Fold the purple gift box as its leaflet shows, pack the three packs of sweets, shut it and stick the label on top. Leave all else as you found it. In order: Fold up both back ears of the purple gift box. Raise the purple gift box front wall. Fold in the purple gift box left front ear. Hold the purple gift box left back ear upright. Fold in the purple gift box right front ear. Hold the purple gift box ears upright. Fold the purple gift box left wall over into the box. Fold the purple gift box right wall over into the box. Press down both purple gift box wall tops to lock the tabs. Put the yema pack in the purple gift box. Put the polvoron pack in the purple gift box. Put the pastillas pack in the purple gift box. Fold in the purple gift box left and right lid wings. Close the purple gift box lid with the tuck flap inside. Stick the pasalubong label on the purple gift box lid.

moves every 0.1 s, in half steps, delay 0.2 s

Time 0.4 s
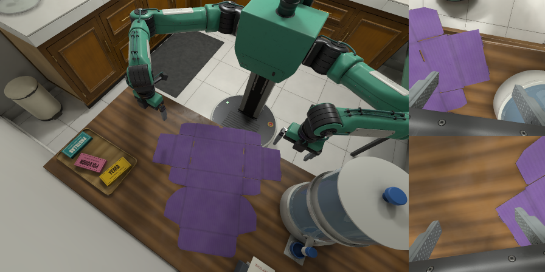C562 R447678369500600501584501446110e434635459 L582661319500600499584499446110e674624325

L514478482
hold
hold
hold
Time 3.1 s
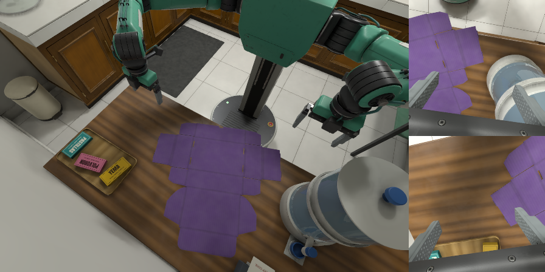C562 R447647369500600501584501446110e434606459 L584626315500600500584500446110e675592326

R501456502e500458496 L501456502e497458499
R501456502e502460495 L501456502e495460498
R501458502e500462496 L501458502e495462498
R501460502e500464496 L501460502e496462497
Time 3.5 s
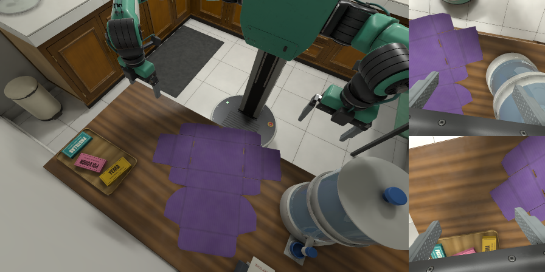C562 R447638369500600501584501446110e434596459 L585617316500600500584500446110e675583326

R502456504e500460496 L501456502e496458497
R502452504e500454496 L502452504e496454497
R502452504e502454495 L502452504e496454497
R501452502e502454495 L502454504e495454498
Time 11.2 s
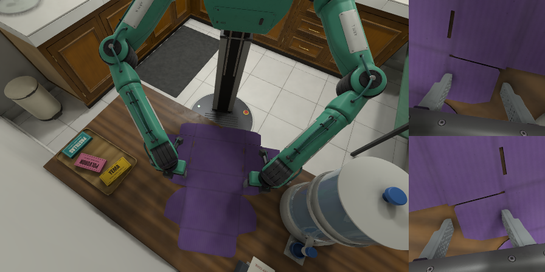C562 R472703306506600499597494478073e429616384 L555703293493600501599507491073e622613351

R501498502
hold
hold
hold
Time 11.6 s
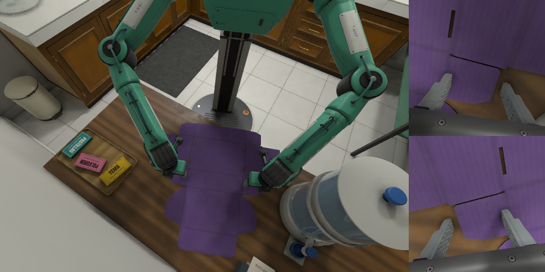C562 R472702306507600499597493478073e428616385 L555703292492600501599508491073e623613351

hold
R501500502499498498496 L501498502501500502496
hold
R501500502499500498496 L501498502500500500496
R501500502499500498496
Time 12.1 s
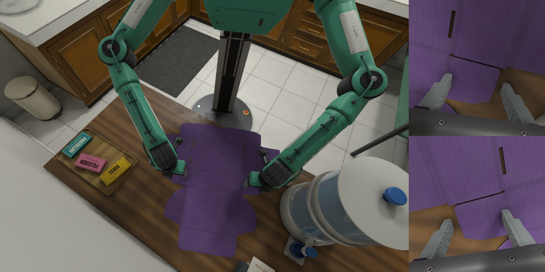C562 R472702306508600499597492478069e428616385 L555702292492600502599509491069e623613351

R501498502499500498496 L499498503498500501496
R504498503499500498496
R504498503499500498496 L501498502500500500496
R504498503500498500496
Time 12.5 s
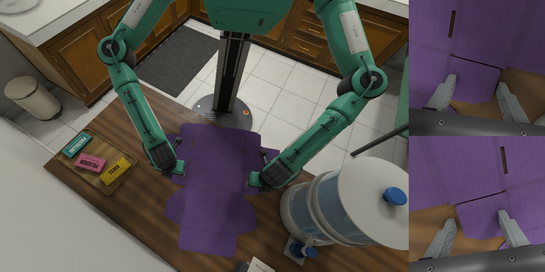C562 R472702306508600499597492478061e428616385 L555703292491600501599509491061e623613351

R501498502500500500496 L501498502500500500496
R501498502500500500496
R501498502500500500496 L501498502500500500496
R504498503500500500496
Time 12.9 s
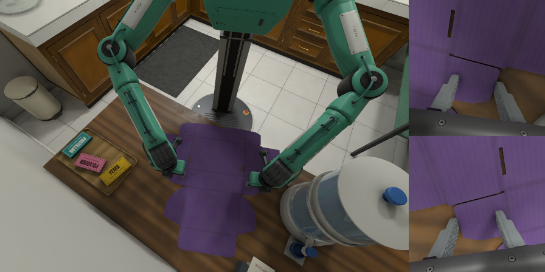C562 R472702306508600499597492478054e428617385 L555703292492600501599508491054e623613351

R504498503499500498500 L497498504500502500496
R504498503499500498496
L495498503499500503496
R507498501499500498496
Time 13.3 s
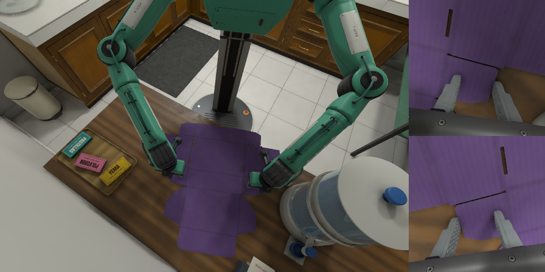C562 R472703306508600499597492478049e427617385 L556703292492600501599508491048e623612351

L493498503501500502496
R509498500499500498496
L491496504499500503496
R512498501499500498496
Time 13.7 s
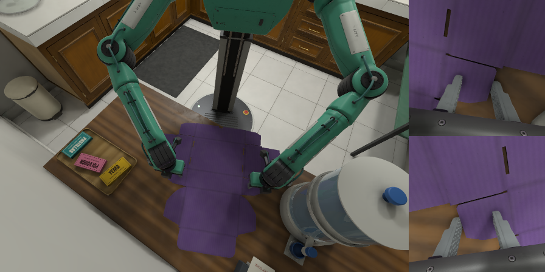C562 R471703306507600499597492478045e427616385 L556703292493600502599507491044e623613351

R512496501
hold
L489498505502500504496
R512496501498500496496
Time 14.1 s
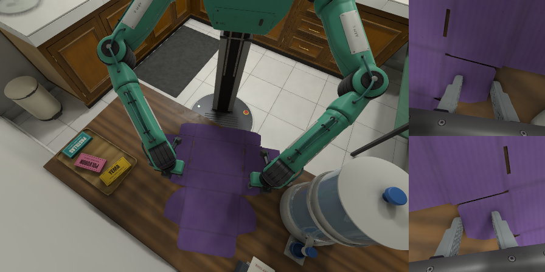C562 R471703306507600499597493478044e427616385 L556703292493600501599507491042e624612351

hold
L489496505
L489496505500500504496
R513498500500500496496
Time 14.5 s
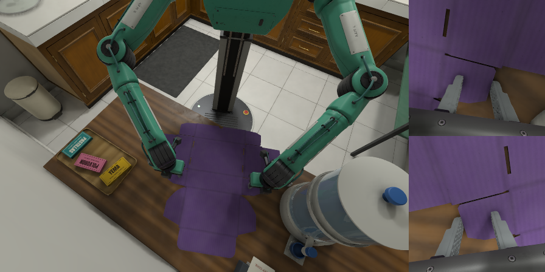C562 R471703306507600499597493478043e427616385 L556703292493600501599507491040e623612351

hold
hold
L489498505499500503506
R513496500498500496506
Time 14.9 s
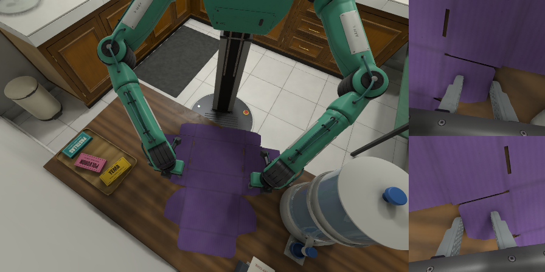C562 R471703306507600499597493478042e428616385 L556703292493600501599507491041e624612351

L487496506
hold
hold
hold
hold
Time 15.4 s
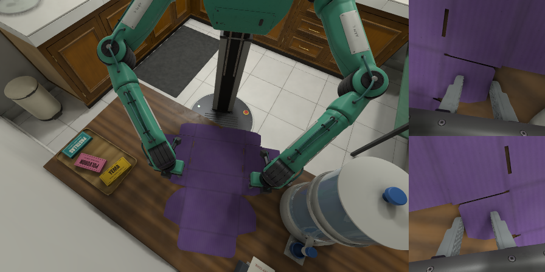C562 R471703306507600499597493478041e427616385 L557703292494600501599507491040e624612351

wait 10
R514496502
hold
hold
R513494500 L487494506501500506500
R516484501497500490500 L486484507497498512500
R518472500497500484500 L484472508491498518500e530490503
R522464500497500479500 L479464508487496524500
R527462500497500475500 L476466509484496527500
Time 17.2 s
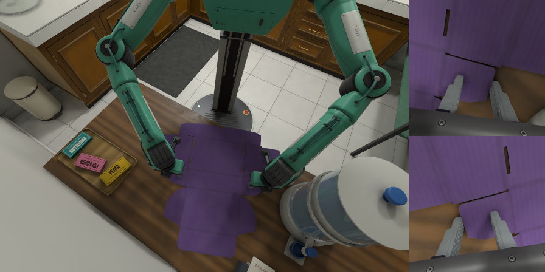C562 R471700306511599498597489478042e425616386 L556700292489599497599511491040e628611352

R535464499496500469500e488504512 L471468509484496532500
R543466497494500465500e490508511 L463470511484496536500
R559468494493500468500 L447468514488496535500
R574474493495500476506 L430472516494498529506
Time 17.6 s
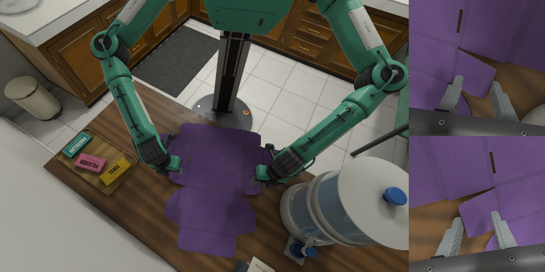C562 R473692306526596496594474479043e421615389 L555693292473595485596526492042e639609355

R589494491498500483500 L414488519505502520500
R591520490 L408514520512504512500
R582548492500500491506 L409544519520508506506
R570568493502500495500 L417566517525508501500e413540486
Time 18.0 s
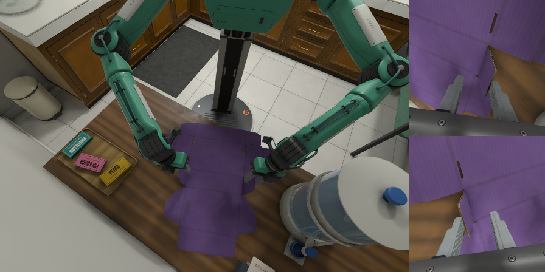C562 R487683304535594494591465480037e425614386 L543683294463591483593536492037e636609354

R549576496 L438582514525508497500e417542493
R547534491 L446550508520508499500e422530495
R533520504 L469522515513506500500
R528518509 L477518518509504500500
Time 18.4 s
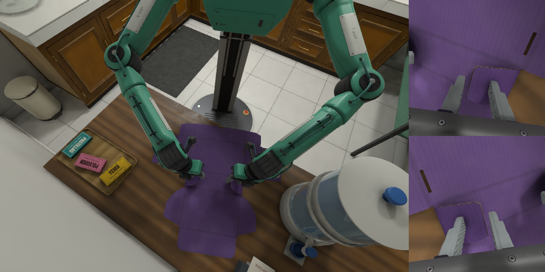C562 R498695301537593496590463479036e433621383 L528695295463593501593537493036e620616351

R513514505 L489514510
hold
hold
hold
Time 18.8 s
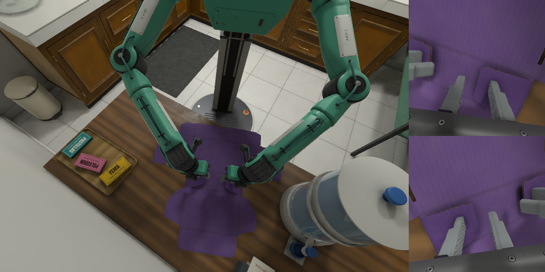C562 R502698302537593495591463479036e436623383 L525698298463593506593537492036e614618352

hold
R488472503500500504500e495478494 L511478499498500496500
R478446504502500513506e486458489 L519456498498500492503
R478422504501500521500e489444481 L521440497498500486500
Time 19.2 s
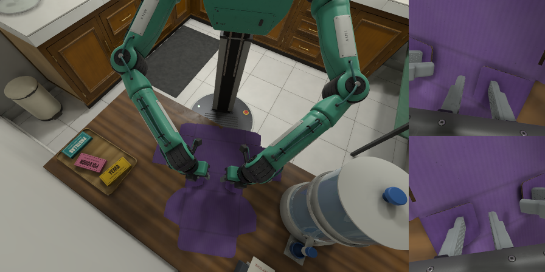C562 R500695302535594495591465479036e436621382 L527696297465593505593536492037e615617351

R489420510502500528525e499442479 L519440502498500481505
R502430528499498529500e499444480 L512436507497500479500
R513452551495496531531 L510438517494500478493
R518476574491494531500 L521452539492502484500
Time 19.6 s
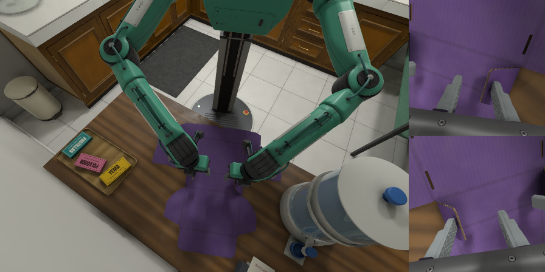C562 R499681305516599495596483480074e432609379 L530683297477597503597523492044e617607348

R520496584485492529523 L535470559490502489486
R525530570486494522500 L547486571488502494500
R530562548489496514500 L547490575489502496494e569482514
R522588527494498510500 L551492578490502498500e567478515
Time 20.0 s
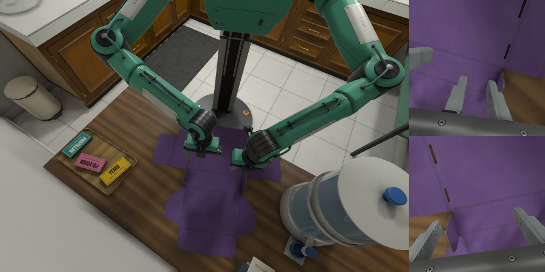C562 R502681319499599486599499484108e430605380 L536678307484599496598515489030e626600349

R510590511e530542497 L548494577490502498493
R503574505 L549492579488504499500
R501548502 L547492580488504497493
R499532503 L549490579489502496500
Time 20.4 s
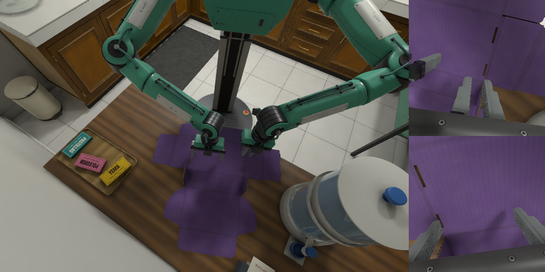C562 R505699322495598483599503485108e435613379 L546677323485598488598513486017e641596353

R499522503 L543494577490502498500
R499516503 L525510579490500498500
L502528579488500499500e500524504
L490536580488500499500
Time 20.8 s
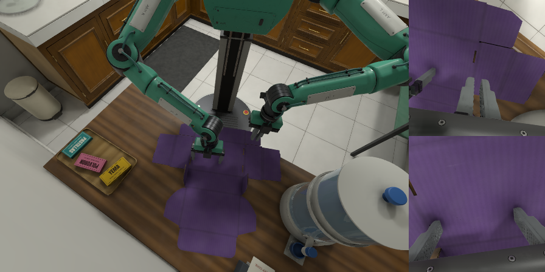C562 R505702322496598482599501485107e435616380 L555677341487597479598510484009e651596357

R497514504 L487536579488500499497
L490536580488498499500
L490536580488498499495e471550499
L491536582488500499500e464552499
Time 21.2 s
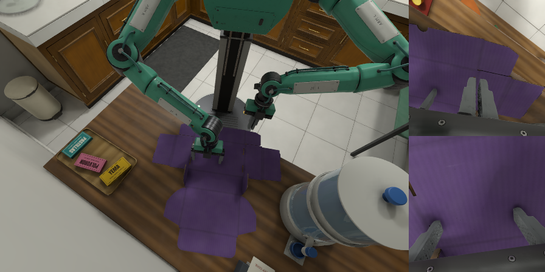C562 R505702322497598483599501485107e435616380 L553684355487595471598509484003e648605358

L490532576488500499500e465554501
L494520547e477536502
L497508517
hold
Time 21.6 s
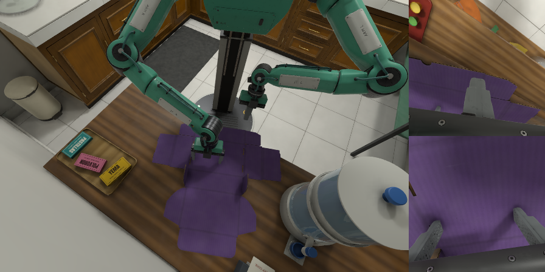C562 R505702322497598483599501485107e436616380 L551690370488592464598507484000e641615358

hold
L497536495494500501500
L495570485487498502500e485542511
L493582481486498502500e482548513
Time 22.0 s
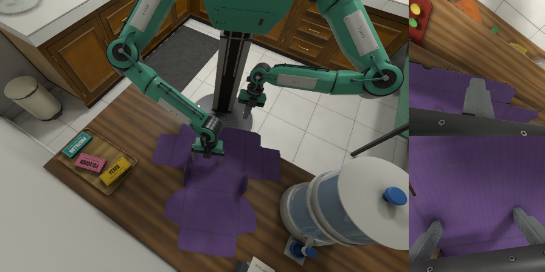C562 R505702322497598483599501485107e436616380 L551693369487592463598507484000e641617358

L493568477487498502500e485538511
L493536472492500502500e491516504
L494502469e497490495
L496472473503500501500
